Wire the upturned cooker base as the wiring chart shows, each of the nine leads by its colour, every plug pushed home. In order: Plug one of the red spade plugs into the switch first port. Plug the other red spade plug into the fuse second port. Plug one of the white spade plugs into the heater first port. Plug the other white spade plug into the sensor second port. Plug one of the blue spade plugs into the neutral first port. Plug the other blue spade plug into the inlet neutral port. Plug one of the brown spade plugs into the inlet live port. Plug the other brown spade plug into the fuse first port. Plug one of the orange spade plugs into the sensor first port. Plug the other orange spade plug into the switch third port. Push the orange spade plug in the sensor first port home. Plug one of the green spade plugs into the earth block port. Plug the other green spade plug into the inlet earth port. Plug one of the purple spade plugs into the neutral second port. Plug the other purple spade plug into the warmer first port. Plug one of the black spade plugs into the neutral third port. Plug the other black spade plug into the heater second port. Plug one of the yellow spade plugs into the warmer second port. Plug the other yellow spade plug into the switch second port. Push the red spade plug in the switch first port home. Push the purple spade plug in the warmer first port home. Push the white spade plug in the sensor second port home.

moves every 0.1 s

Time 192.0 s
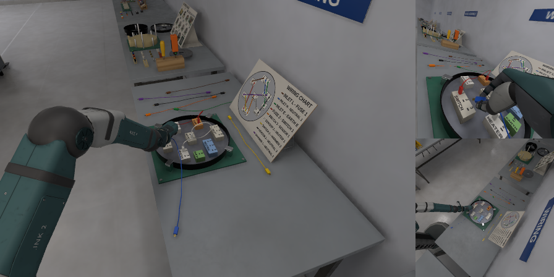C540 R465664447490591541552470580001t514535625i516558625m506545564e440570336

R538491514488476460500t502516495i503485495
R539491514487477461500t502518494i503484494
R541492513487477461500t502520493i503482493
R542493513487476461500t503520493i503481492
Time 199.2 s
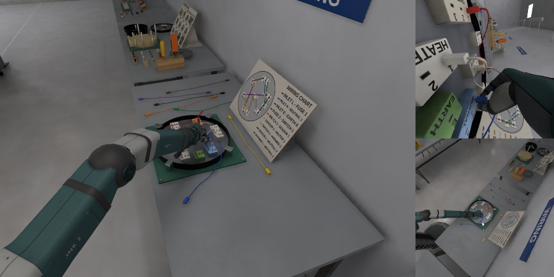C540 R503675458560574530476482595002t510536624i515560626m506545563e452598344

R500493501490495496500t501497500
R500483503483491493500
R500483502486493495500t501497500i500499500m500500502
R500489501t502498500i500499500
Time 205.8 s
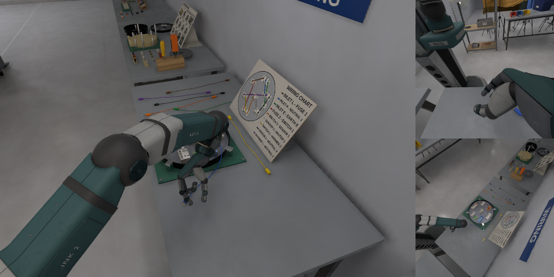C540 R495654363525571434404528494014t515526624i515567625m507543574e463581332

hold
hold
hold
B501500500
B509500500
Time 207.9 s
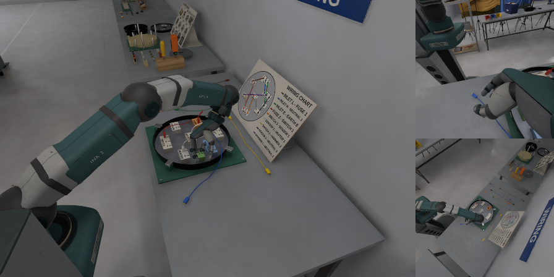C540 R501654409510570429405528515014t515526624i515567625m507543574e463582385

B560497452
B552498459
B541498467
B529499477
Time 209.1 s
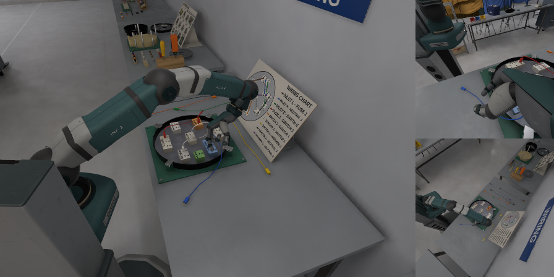C540 R512654420499570429408528528014t515526624i515567625m507543574e472582403

R484508485495501506500
R473514475492501511500
R466518468490501514500
R462522464489502516500
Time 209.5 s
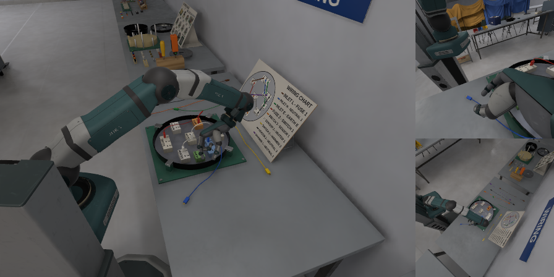C540 R502659411489562422405518527014t515526624i515567625m507543574e472580401

R463526465489502516500
R470534471490502514500
R478542479493502511500
R486543485496501507500
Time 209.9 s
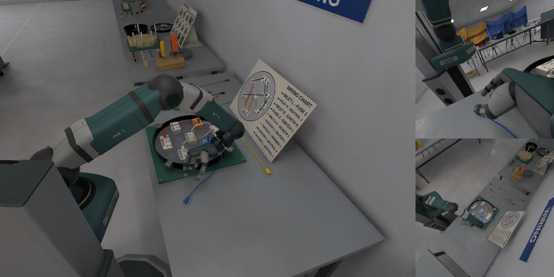C540 R488672399476548415404503528014t515526624i515567625m507543574e475587401

R491539488498501504500
R496529491499502501500
R498520494
R499510497
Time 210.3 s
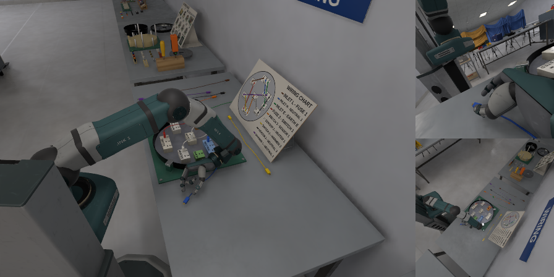C540 R486684395473545415405500530014t515526624i515567625m507543574e478597401

hold
hold
hold
hold
R499502494500501500500t500502500i500498500
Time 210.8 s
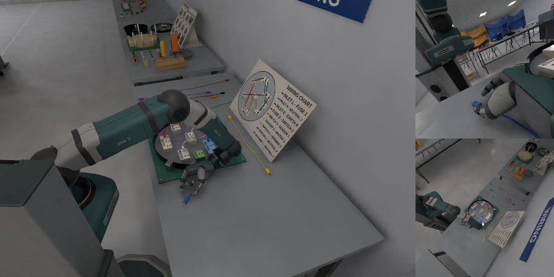C540 R486685395473545415405500530014t515526624i515567625m507543574e478597401

R497504489501502500500t501506499i501494499m500500499
R497506486501503500500t500502500i500498500m500501500
R497508488500503500500t501506499i501494499m500500499
R498510493t500501500i499500500m500500501
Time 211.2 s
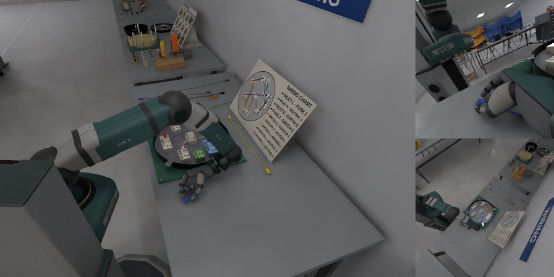C540 R484688390470546416406500534008t515530624i516563625m507543573e480597398

R499509498t500506499i500495499m500500499
R500506500t499497501i499503501m499500501
hold
R500504500t498495501i499504501m500500501
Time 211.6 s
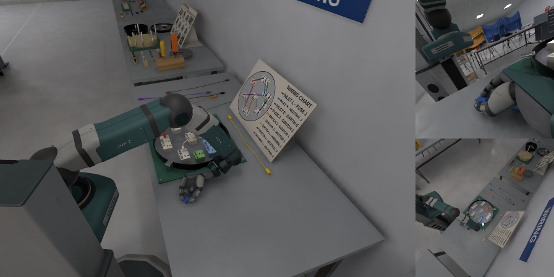C540 R484689389469545416406500535005t517532624i516561625m506543574e481598398

Rt497495501i498504501
Ri498505501
Rt497502501i499499501
Rt497504501i499498501
Ri499497500
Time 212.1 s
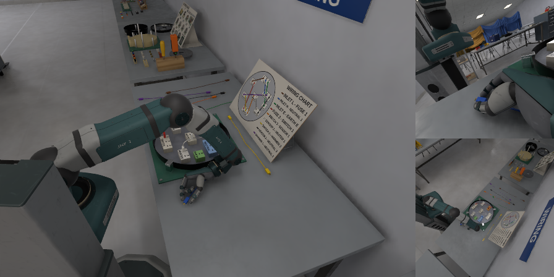C540 R484689390469545416406500535005t517532625i516561626m507543574e480598398

Rt498507499i500495500
Rt498508499i500494500
Rt498505499i500496500
Rt498506498i500495498
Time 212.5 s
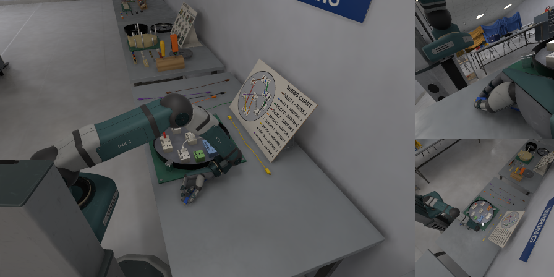C540 R484689390469545416406500535001t518535626i517559627m507543574e481598398

Rt498511496i500491496m500500497
Rt499514495i501487495
Rm500500497
Rm500500497
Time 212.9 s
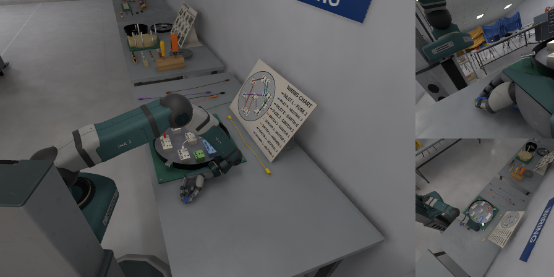C540 R484689389469545416406499535000t517537625i517560626m507543571e481599398

Rm500500497
hold
Rt499513496i501485495m500500497
R499502500t500514495i502484494m500500497
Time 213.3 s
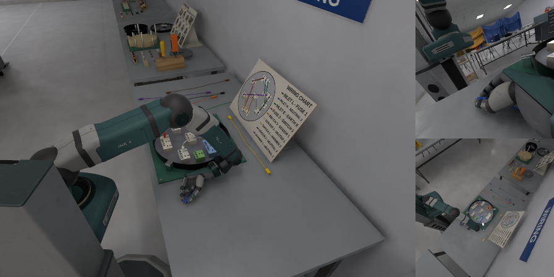C540 R484689389469545416406499535000t517537625i516560626m507544567e481599398

R500500500m500500497
R500493501m500500497
R500484502
R498469506501498500500t500510497i501488496m500501498
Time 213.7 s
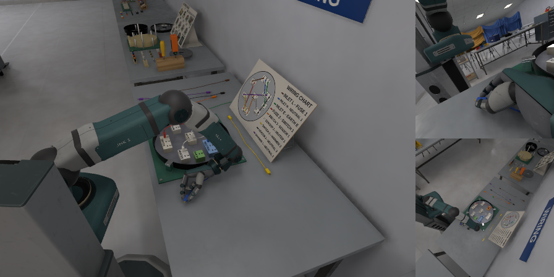C540 R484685390470546416406500534000t517537625i516559626m507544564e480595398

R496459512502495500500t500507498i501492497
R494452521503492499500
R490453530503489499500t500509497i502490497
R484463540504485499500t500510497i501489497
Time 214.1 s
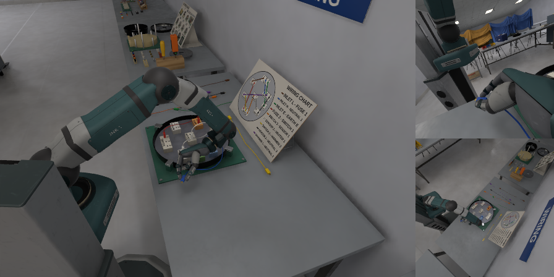C540 R482666400481550415402500522001t517536625i516560626m507545563e472580402

R479475549505482500500t500512496i501487496
R474483553506480500500t501513496i502486495
R469487553507479500500t501515495i503484494
R465492550507479500500
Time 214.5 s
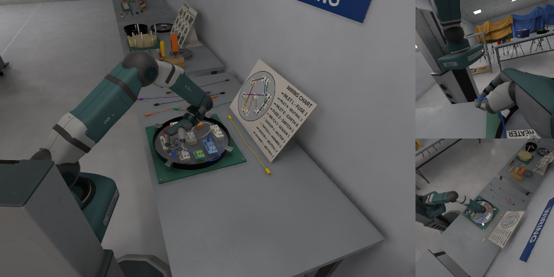C540 R471659422506558419400500492000t516536625i516559626m507545563e456574414

R462496548507479501500
R460500545506480501500
R458504542506481502500
R460513535506483502500
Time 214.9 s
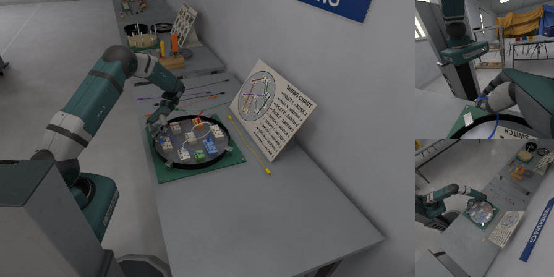C540 R454660441528565429407500464000t516536625i516559626m507545563e440574425

R467523527505486502500
R480531515503492501500
R492534506501497501500
R499528500
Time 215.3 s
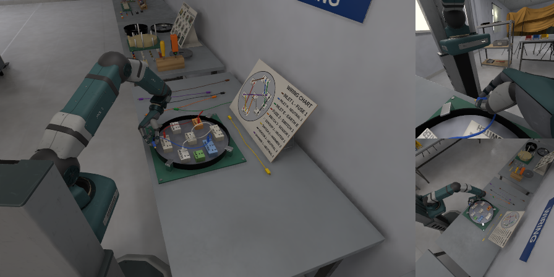C540 R447673447534567434411500454000t516536625i516559626m507545563e432582431

R501520499501500500500t502513496i502486495
R501509500t501509497i501491497m500501499
R501503500t501507498i501492498m500501500
Rm500500501
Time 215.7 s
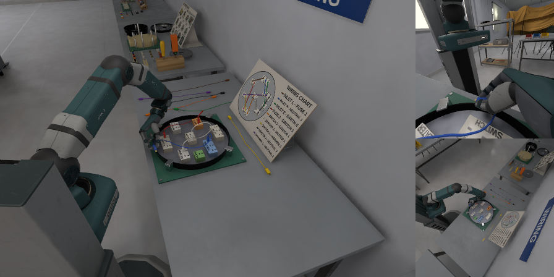C540 R447676447534567435411501454001t517536625i516559626m507545563e432585433

hold
Rt501507498i501493497
R501503500499500501500t500506499i500494498m500500502
R501506501t500505498m500499503
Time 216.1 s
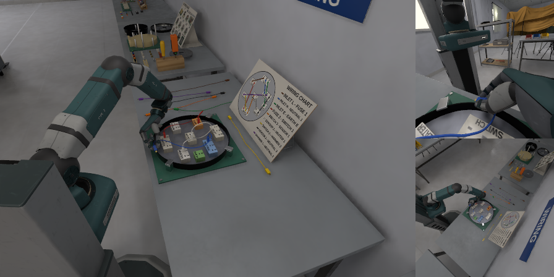C540 R447677447534567434411500454001t517536625i516559626m507545565e433585433

R501507501499500501500t500505499i501495499
R500505500m500499502
R500504500
R500504500
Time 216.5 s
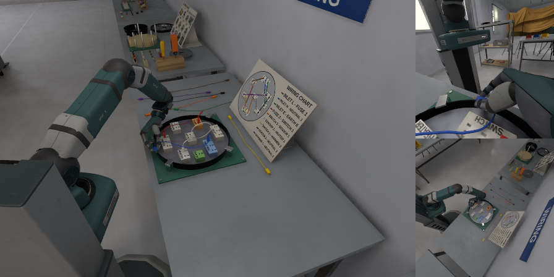C540 R447679447533567434411499454001t518536625i516560626m507543567e433588433

R500504500
hold
hold
Rt498505498m500500501
hold
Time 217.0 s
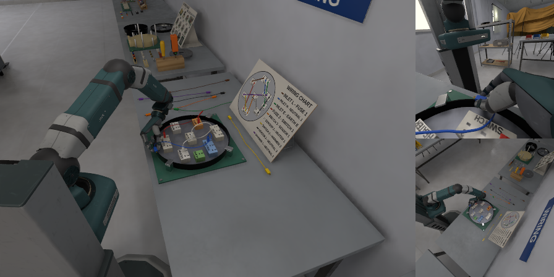C540 R447679447533567434411499454001t518536625i516560626m507543567e433588434

hold
R500493500t498508498i501491497
R501483500t499513496i502486495m500501499
R503468502505502496500m500501498
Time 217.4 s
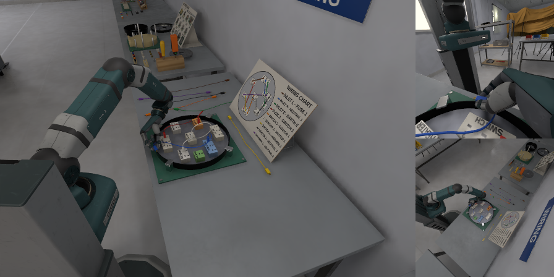C540 R447676447533567434411499454000t516536625i516559626m507544568e433586433

R506457505510505490500t500509497i501490497m500500497
R511454510517509484500i501491497m500500497
R515460516522513481500t501510497i502490497
R518474522526516479500t501508498i501491497m500501498
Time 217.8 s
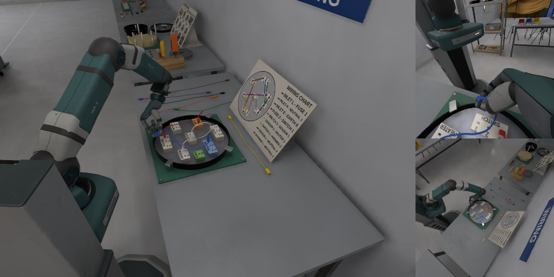C540 R452660451540573445409526468001t516536625i516559626m507544564e431566423

R520487525527519479500i501492497
R523494529528520480500t501509498i501490497
R524495532530521481500t501511497i502490497
R526496534531521483500t501513496i502488496
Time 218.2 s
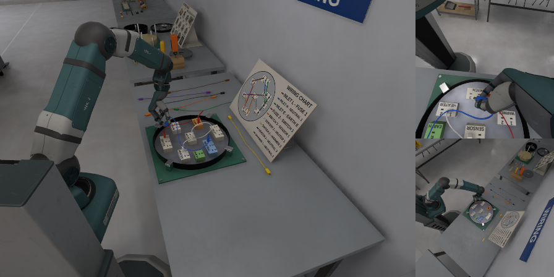C540 R461656464549578462418556510001t517536625i516559626m507545563e431555413

R527497535531521485500t501514495i502487495
R528498536531521487500t501515495i502485495
R528498536532521488500t501516494
R528498536534521489500
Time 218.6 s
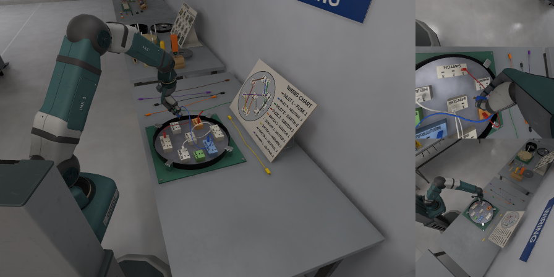C540 R473655479556580480440556557001t517536625i516559626m507545563e431550407

R527498534535520491500t501515495i503484494
R527498532535519493500
R526498529535517494500
R521499522530513496500
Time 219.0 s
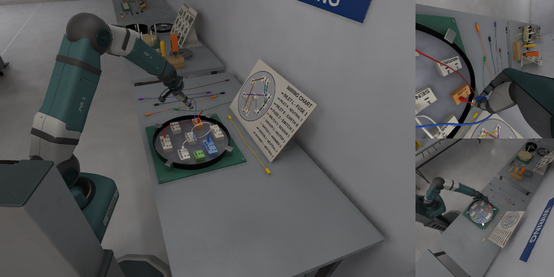C540 R484654493562578503466524591000t517537625i516559626m507545563e433549405

R514500514522509497500
R507501507512504498500
R502502502505501499500
Rt501513496i502487495
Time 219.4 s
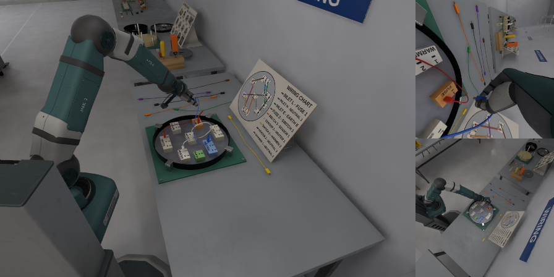C540 R489653497565575513475505597000t517536625i516559626m507545563e434550406

Rt501508498i501491497m500500499
Rt501507498i501492497m499500500
hold
Rm500500501
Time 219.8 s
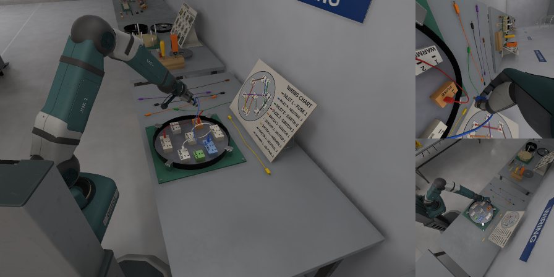C540 R488654497565575513475505597001t517535625i516559625m506545563e434550406

R500501501
hold
hold
hold
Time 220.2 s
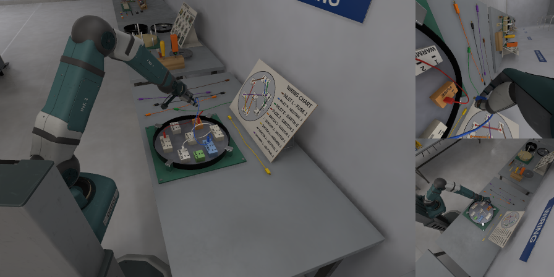C540 R488654497565575513474505597001t517535625i516559625m507545564e434551406

R500499499 B500500501
B493500506
B482500514
R500499498500500500500 B467500520
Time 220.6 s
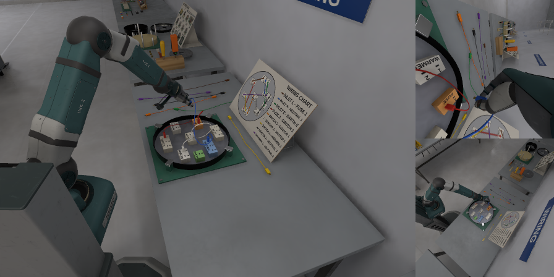C540 R482654496564575516470505595001t517535625i516559625m507545564e432550404

B455500522
R500500499 B445499530
R498499500 B439499538
B435499541
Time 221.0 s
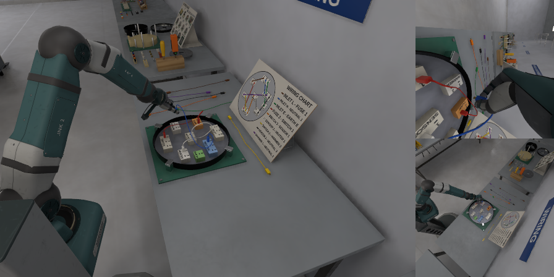C540 R466654480562575522461505592001t517535625i516559625m507545564e426551385

B434499543
B436499543
B442499540
B451500535
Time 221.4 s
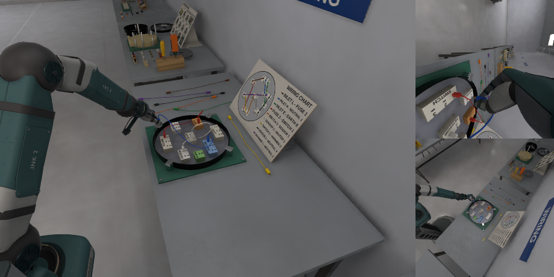C540 R449654460559575530450505586001t517535625i516559625m507545564e421550361

B462500528
B475500520
R500501501 B488501510
R501501501 B497501497
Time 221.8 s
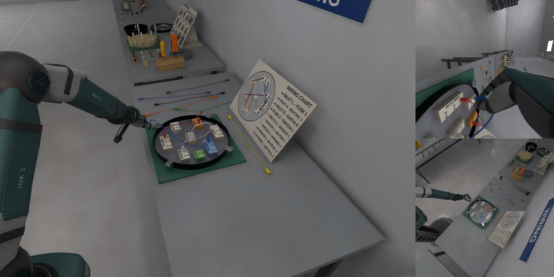C540 R445654453558575532446505584001t517535625i516559625m507545564e420550350

B501501484
B501501470
R501500500 B500501457
R502500500 B500501445
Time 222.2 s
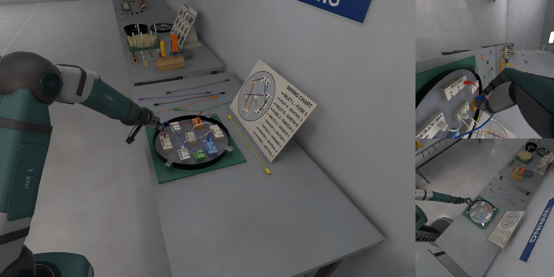C540 R462654449561575526455505589001t517535625i516559625m507545564e426551349

B500501435
B500501427
B500501423
R501500499 B500501421
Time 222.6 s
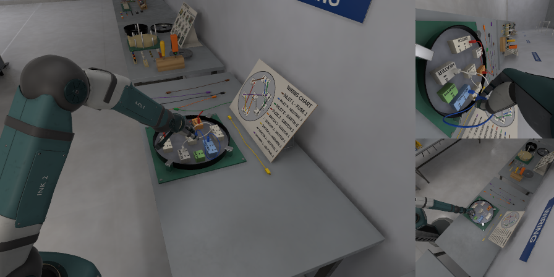C540 R496654436565575513474505597001t517535625i516559625m507545564e440551346

B500501422
B500501425
B500501431
B500501439
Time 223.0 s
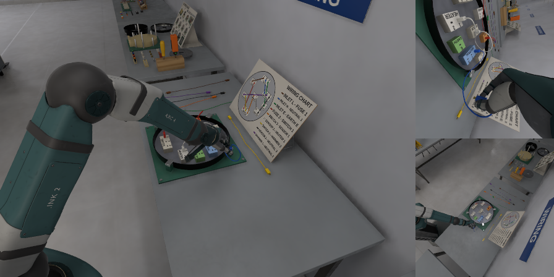C540 R527654415566575499495505600001t517535625i516559625m507545564e453551339

R499499500 B500501450
B501501462
R499500501 B501501476
B500501489
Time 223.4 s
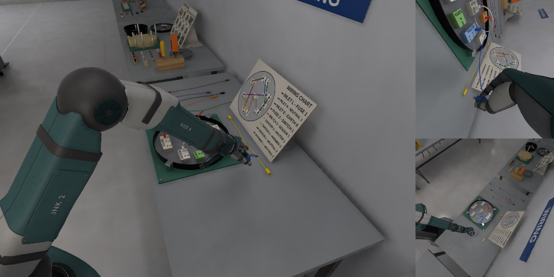C540 R539654404566575493505505600002t517535625i516559625m507545564e459550334

R499500501
hold
hold
hold
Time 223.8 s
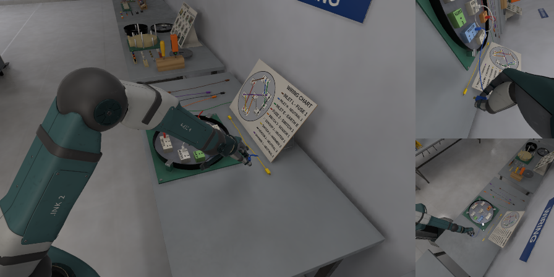C540 R539654404566575493505505600002t517535625i516559625m507545564e460550334

hold
hold
R497500511500498500500
R493500524500496500500
R487500539500494499500
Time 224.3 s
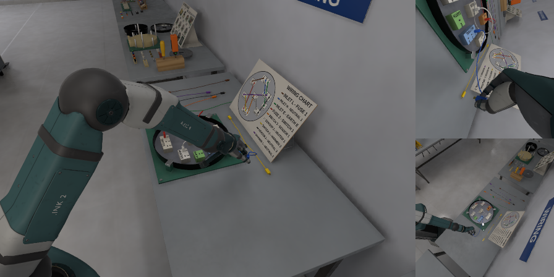C540 R537654408566575495502505600002t517535625i516559625m507545564e459552336

R483499550501492499500
R478500556501491499500
R475500557501490499500t501510497i501491497
R473500555501490498500t501512496i501490497
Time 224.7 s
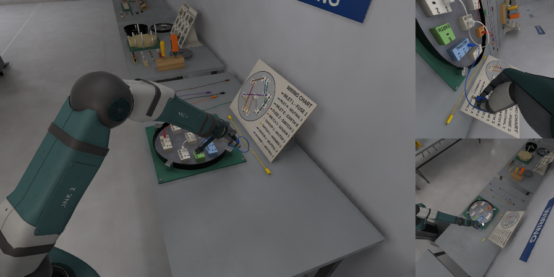C540 R530654430567574503490505599001t517535625i516559625m507545564e458557344

R472499552501491499500t501513496i502488496
R475500543501493499500t501514496i502487496m500500499
R480500531501495499500t501515495i503485495
R488500516
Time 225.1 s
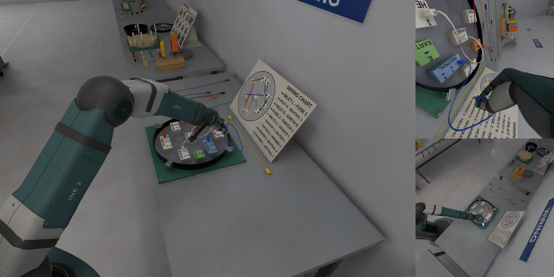C540 R521654448568573511480504598001t517536625i516559626m507545563e455563352

R495499506500499500500t501511496i502488496
Rt500507498i500492498
Rm500500501
hold
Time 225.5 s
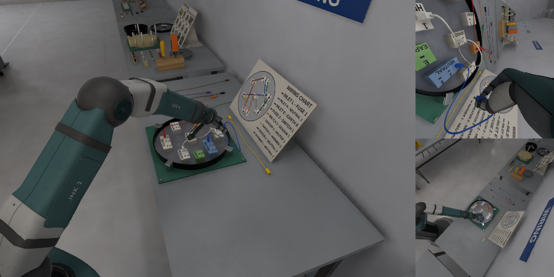C540 R520654449567573511479504598001t517536625i516559626m507545563e455563353

Ri501492497
hold
R500499499
hold
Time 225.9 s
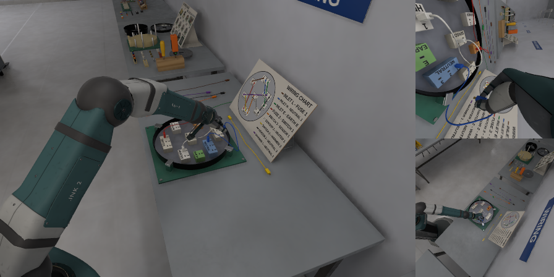C540 R520654449567573512479504598002t517535625i516559625m507545564e455563352

hold
hold
R495502513500498500500t500510497i501491497
R490505527501496499500
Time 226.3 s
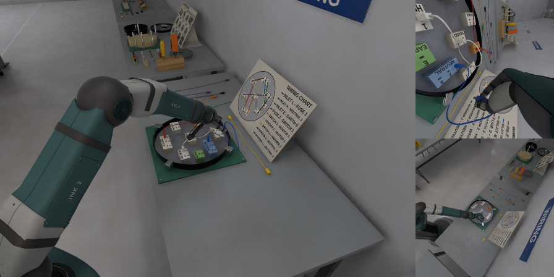C540 R519653451567573512478504598001t517535625i516559625m507545564e454564353

R483509544501494499500t500511497i501490497
R478511552501493499500i502489496m500500499
R476516550500493499500
R478522539500494499500t500513496i502487496
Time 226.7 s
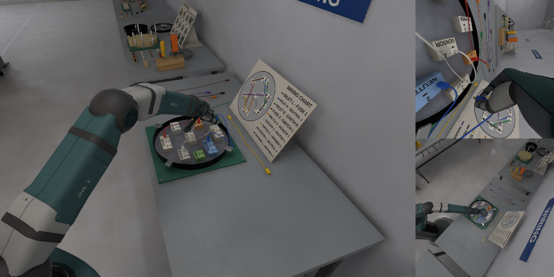C540 R511658470567572518470504595001t517536625i516558625m507545563e453577363

R487530523t501516495i502486495
R495533510501499500500t501518494i503484494
R504528504t501519493i503482493
R509517504501501500500t501513496i502487496
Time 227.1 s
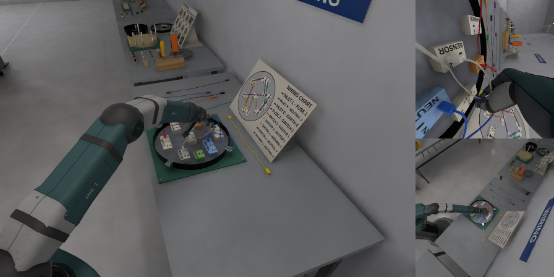C540 R509670476567572520467504594000t517536625i516559625m507545563e453588368

R511507504t500510497i501490497
R511502503500501500500
R507500502i502489496
hold
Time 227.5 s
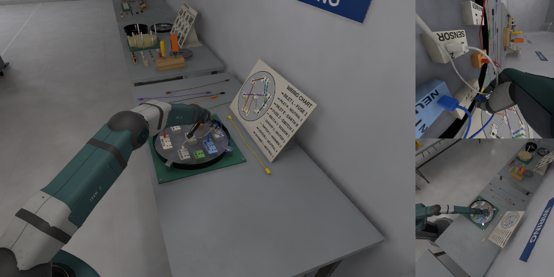C540 R513672477567572519469504595001t517536625i516559626m507545563e455594369

R500499500501500500500
R499499500
hold
hold
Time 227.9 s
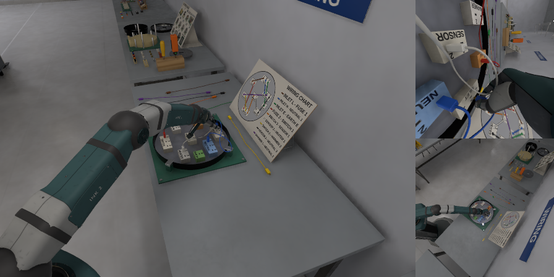C540 R513672478567572519469503595001t517536625i516559626m507545563e455593369

hold
R500503500
R501505500500501501500
R501507500
R500507500
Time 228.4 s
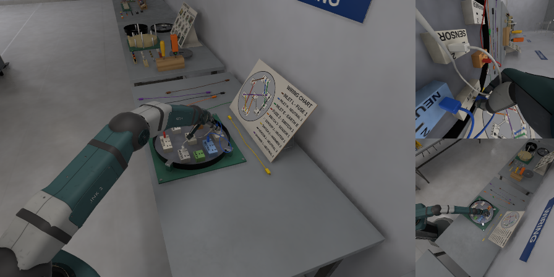C540 R513674478566572519470503595001t517536625i516559626m507545563e455595369

Rt499511496i501490497
Rt500512496i502489497
Rt500514495i502487496
Rt501515495i503485495
